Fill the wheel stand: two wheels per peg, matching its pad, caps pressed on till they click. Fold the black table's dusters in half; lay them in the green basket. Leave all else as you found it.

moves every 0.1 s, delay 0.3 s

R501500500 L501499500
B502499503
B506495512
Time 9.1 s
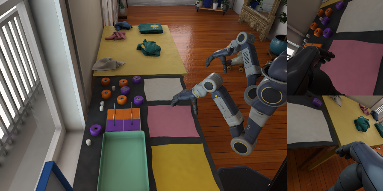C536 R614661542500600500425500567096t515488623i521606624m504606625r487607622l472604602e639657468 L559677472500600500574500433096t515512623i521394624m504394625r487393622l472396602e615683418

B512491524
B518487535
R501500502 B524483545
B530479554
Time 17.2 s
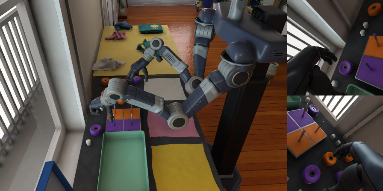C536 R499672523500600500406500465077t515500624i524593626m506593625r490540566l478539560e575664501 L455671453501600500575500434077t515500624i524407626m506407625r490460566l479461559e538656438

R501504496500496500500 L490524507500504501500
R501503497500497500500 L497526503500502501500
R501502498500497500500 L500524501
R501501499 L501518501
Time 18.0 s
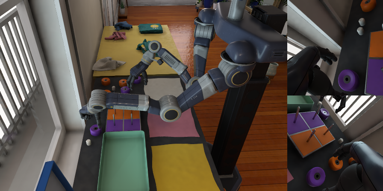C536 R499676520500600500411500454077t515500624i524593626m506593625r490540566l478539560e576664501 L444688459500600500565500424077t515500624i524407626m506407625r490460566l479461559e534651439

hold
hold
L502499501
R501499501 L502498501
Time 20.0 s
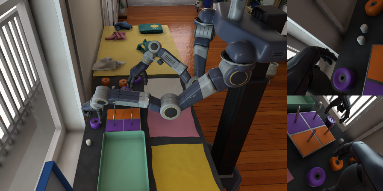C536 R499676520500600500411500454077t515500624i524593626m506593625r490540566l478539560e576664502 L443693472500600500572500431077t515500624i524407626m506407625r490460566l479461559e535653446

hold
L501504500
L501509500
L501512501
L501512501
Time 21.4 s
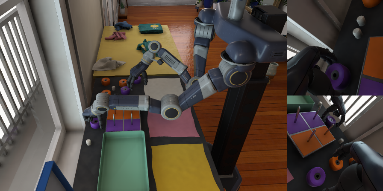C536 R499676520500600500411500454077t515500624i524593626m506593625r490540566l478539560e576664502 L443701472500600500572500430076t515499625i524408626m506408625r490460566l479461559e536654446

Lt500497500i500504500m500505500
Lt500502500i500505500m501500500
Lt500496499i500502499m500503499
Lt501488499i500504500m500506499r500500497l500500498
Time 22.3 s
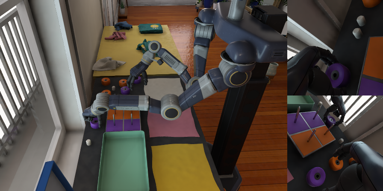C536 R499676520500600500411500454077t515500624i524593626m506593625r490540566l478539560e576664502 L443701472500600500572500431051t515487624i524421625m506421625r490460563l479461557e536654446

L502498500t500482497i499509499m500510498r500500497l500500498
L502493500
L501486500500499500500i499508499r500499497l500499498
L501476501
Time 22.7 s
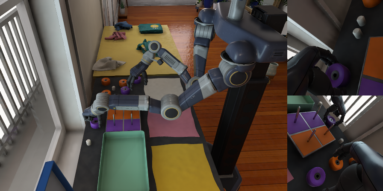C536 R499676520500600500411500454077t515500624i524593626m506593625r490540566l478539560e576664502 L443701472500600500572500430050t515487624i524422626m506422625r490460560l479460554e536654446

L501469501500499500500
L501465501500498500500r499499499l500499498
L502463500500498500500
L506462499500497500500
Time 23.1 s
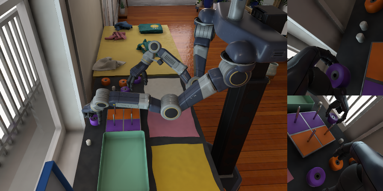C536 R499676520500600500411500454077t515500624i524593626m506593625r490540566l478539560e576664502 L443692472500600500573500431051t515487624i524422626m506422625r490459557l479459552e535653446

L512466498500496500500r500498499
L522477496500494500500
L529486494500493500500
L532494493500493499500
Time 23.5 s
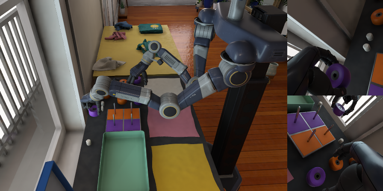C536 R499676520500600500411500454077t515500624i524593626m506593625r490540566l478539560e576664502 L445676472500600500576501435050t515487624i524422626m506422625r490458556l478458551e535653446

L532499493500493499500
L531501494499493499500
L528501495499494499500
L522501496500496500500
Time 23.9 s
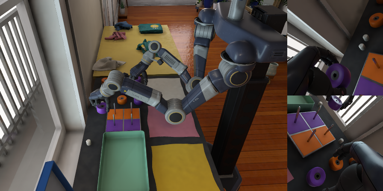C536 R499676520500600500411500454077t515500624i524593626m506593625r490540566l478539560e576664502 L458673468499600501583501444050t515487624i524422626m506422625r490457556l478458551e543662445

L515501497500497500500
L508500498
hold
hold
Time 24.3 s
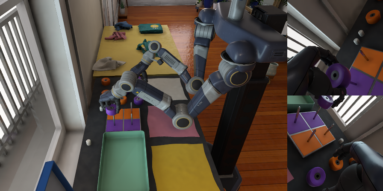C536 R499676520500600500411500454077t515500624i524593626m506593625r490540566l478539560e576664501 L468674466499600500587501450050t515487624i524422626m506422625r490457556l478458551e550668444

hold
L501501501
L500504502
L500506502
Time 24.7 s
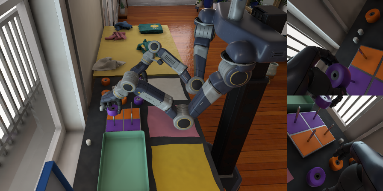C536 R499676520500600500411500454077t515500624i524593626m506593625r490540566l478539560e576664501 L468674466500600500587500450050t515487624i524422626m506422625r490457556l478458551e550668444

L501506501
L501506500
L501506500
L501506500
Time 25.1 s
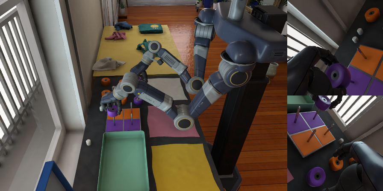C536 R499676520500600500411500454077t515500624i524593626m506593625r490540566l478539560e576664502 L468676466500600500587500450050t515487624i524422626m506422625r490457556l478458551e551669444

L501506500
L501506501
L501505501
L501503501
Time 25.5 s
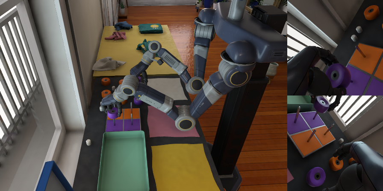C536 R499676520500600500411500454077t515500624i524593626m506593625r490540566l478539560e576664502 L468679466500600500587500450050t515487624i524422626m506422625r490457556l478458551e553670444

hold
hold
hold
L501504501
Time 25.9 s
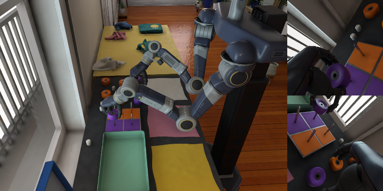C536 R499676520500600500411500454077t515500624i524593626m506593625r490540566l478539560e576664502 L468681466500600500587500450051t515487624i524422626m506422625r490457556l478458551e554671444

L501509501
L501512501
L501514501
L501514500
L501514500
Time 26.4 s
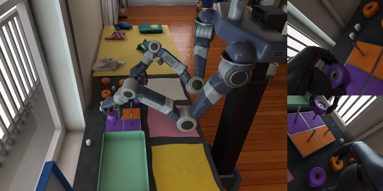C536 R499676520500600500411500454077t515500624i524593626m506593625r490540566l478539560e576664502 L468684466500600500587500450051t515487624i524422626m506422625r490457556l478458551e555672444

L501514501
L501513501
L501511501
L501509501
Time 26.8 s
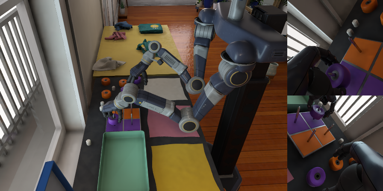C536 R499676520500600500411500454077t515500624i524593626m506593625r490540566l478539560e576664502 L468691466500600500587500450051t515487624i524422626m506422625r490457556l478458551e558673444

L501505501
hold
hold
L501500500t502486498i499506499m500507498
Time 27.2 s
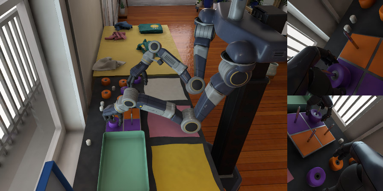C536 R499676520500600500411500454077t515500624i524593626m506593625r490540566l478539560e576664502 L468696466500600500587500450051t514487624i524422626m506422625r490457556l478458551e560674444

Lt501495500i500502500m500503500
Lt500501500i500499500m500499500
Lt500502500i500498500m500498500
Lt500503500i500497500m500497500
Lt500504500i500496500m500496500
Lt500509500i500489500m500489500r500502504l500501504
Lt500507500r500501503l500501503
Lr500502507l501502506
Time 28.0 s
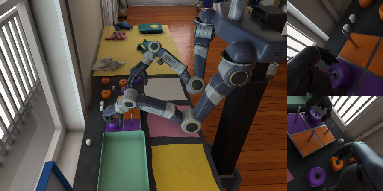C536 R499676520500600500411500454077t515500624i524593626m506593625r490540566l478539560e576664502 L468696466500600500587500450057t514490624i524419626m506419625r490457556l478458551e560674444

Lr500501504l500500503
Lr500500504l500500503
Lr500500502l500500502
Lr500500502
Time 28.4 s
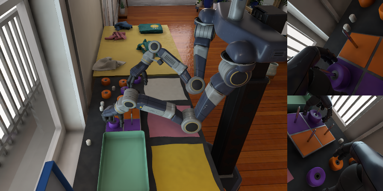C536 R499676520500600500411500454077t515500624i524593626m506593625r490540566l478539560e576664502 L468696466500600500587500450074t514498624i524409626m506409625r490459561l478460555e560674444

Lr500500502
Lr500500502l501500501
L501498501r500501501
R501500501 L501492501r500501501
R501501501 L501486501l500501501
R501503500 L501478500
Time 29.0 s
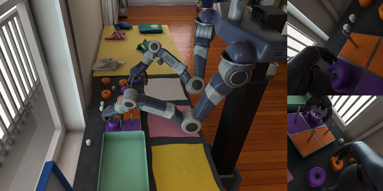C536 R499676520500600500411500454077t515500624i524593626m506593625r490540566l478539560e576664502 L468696466500600500587500450075t514498624i524409626m506409625r490459566l479460558e560674444

R501503500 L501471500
R501503500 L500468500
R501504500 L501467500
R501505501 L503467498
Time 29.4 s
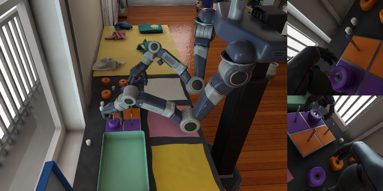C536 R499677520500600500411500454077t515500624i524593626m506593625r490540566l478539560e577665502 L468688466500600500587500450075t514498624i524409626m506409625r490460566l479461560e556672444

R501505501 L506469495500499500500
R502506500 L512477488
R502506500 L519486480500498499500
R501507500 L525494473500497499500
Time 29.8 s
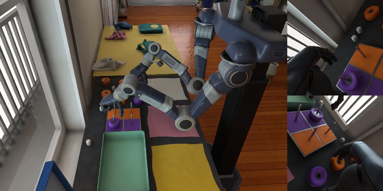C536 R499679520500600500411500454077t515500624i524593626m506593625r490540566l478539560e578666503 L468674465499600500587500451075t514498624i524409626m506409625r490460566l479461560e551668444

R501508500 L528498470500497500500
R501508501 L529499469500497500500
R501508501 L529499469500497499500
R501508500 L529499468500497499500
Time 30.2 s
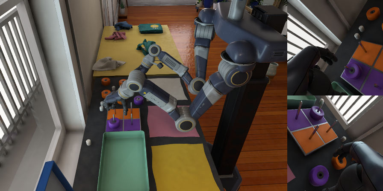C536 R499682520500600500411500454077t515500624i524593626m506593625r490540566l478539560e580667504 L477669455500600500589500454075t514498624i524409626m506408625r490460566l479461560e555671441

R501507500 L530499467500497500500
R501506501 L530499468500497500500
R501506501e504501500 L530499468500496499500
R501505500e503500500 L530499468500496499500
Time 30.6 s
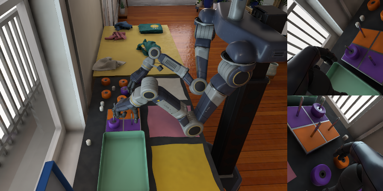C536 R500686520501600500411500454077t515500624i524593626m506593625r490540566l478539560e582669506 L489669441500600500591501458075t514498624i524409626m506408625r490460566l479461560e562675437

R501505500e503501501 L529499468500497500500
R501505501e502502501 L529499468499497500500
R501504501 L529499469499497499500
R501503500 L526498473500497499500e512501482
